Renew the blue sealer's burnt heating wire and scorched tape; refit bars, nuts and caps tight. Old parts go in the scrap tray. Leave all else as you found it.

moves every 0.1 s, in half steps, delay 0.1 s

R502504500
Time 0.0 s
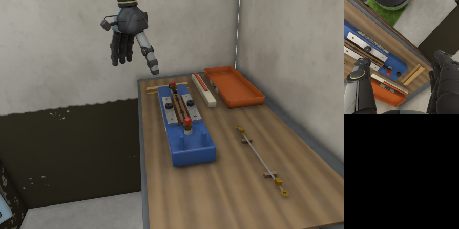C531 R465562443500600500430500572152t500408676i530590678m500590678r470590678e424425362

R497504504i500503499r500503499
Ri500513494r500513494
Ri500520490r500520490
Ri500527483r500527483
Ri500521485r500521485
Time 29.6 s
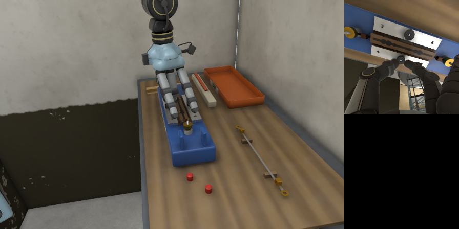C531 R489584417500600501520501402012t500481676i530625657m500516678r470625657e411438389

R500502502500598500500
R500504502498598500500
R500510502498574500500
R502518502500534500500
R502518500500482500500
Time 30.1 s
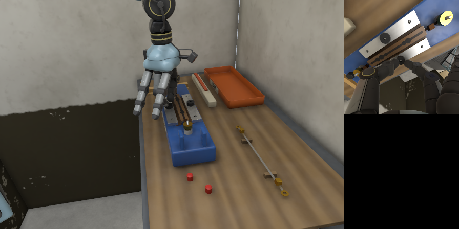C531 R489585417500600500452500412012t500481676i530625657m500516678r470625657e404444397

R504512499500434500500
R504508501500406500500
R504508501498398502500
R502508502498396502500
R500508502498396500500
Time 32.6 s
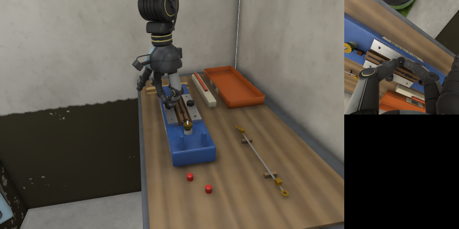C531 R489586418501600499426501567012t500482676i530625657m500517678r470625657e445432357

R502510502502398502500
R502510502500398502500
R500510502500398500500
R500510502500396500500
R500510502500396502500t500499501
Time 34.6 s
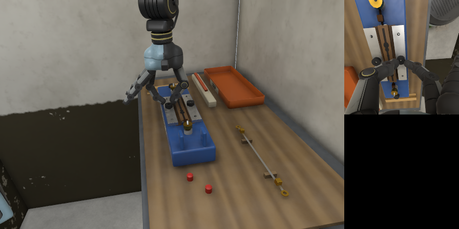C531 R489584418500600500402500517011t500481676i530625657m500516678r470625657e450432351

R503502505500600500500
R504504503500600500500
R502504502500600500500
R502502502500602500500
R504502503500602500500
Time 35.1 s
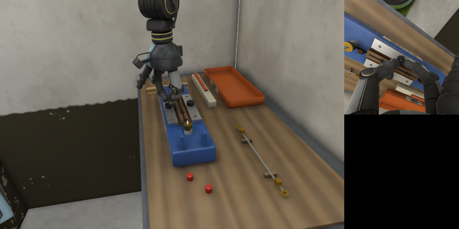C531 R489584418500600500456500590011t500481676i530625657m500516678r470625657e442431358

R504504503500600502500
R504504503500600502500
R504504501498600500500
R502502500498600500500
R502502500500600500500
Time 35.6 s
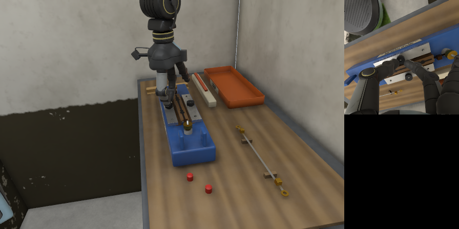C531 R490584418500600500546500589011t500481676i530625657m500516678r470625657e435431366

R504504501500600500500e456494521
R502504500500600500500
R500504500500600500500
R502502498500602500500
R502504498500602500500
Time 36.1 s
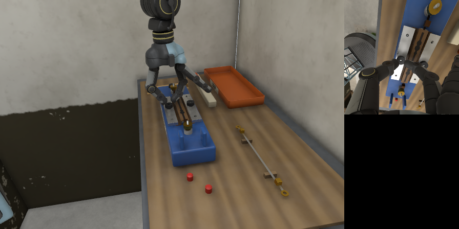C531 R490584418500600500599500515011t500481676i530625657m500516678r470625657e427432373

R502504500500600500500
R502502500500600500500
R502502500500600500500
R500504500498600500500
R500504500498600500500
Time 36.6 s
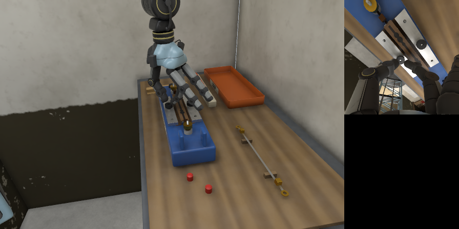C531 R490584417500600500571500429011t500481676i530625657m500516678r470625657e419435381

R500504502500598500500
R500510502500568500500
R502518502
R504518501500470500500
R504512501500424500500
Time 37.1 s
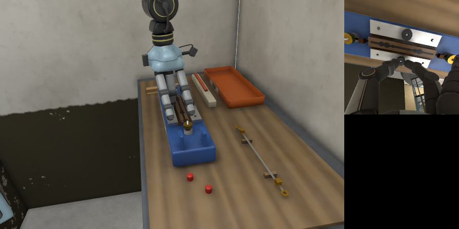C531 R490586417500600500537500407011t500482675i530625657m500516678r470625657e416437386

R502508500498402500500m500501500
R502508502498396500500e522480463
R502508502500396500500t500500501e524480463
R502508502500396500500e527480460
R502508502498396500500
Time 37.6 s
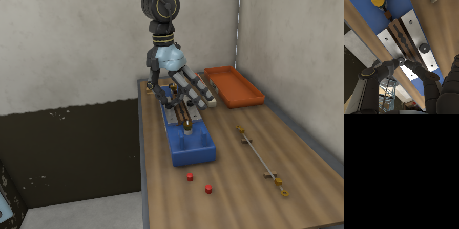C531 R490586418500600501596500473012t500482676i530625657m500517678r470625657e424434378

R502508502498396500500
R502508502500396500500
R502508500500396500500
R502508502500396500500t500499501
R502508502500396500500
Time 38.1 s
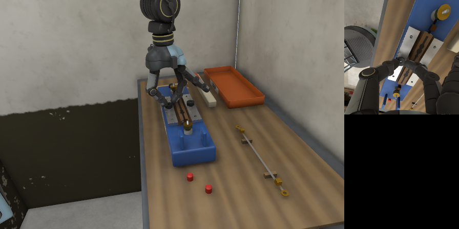C531 R490586418500600500579500562012t500482676i530625657m500517678r470625657e432432370

R502508502500398500500m500499500
R502510502500398500500
R502510502500396500500
R502510502500396500500
R502510502500396500500
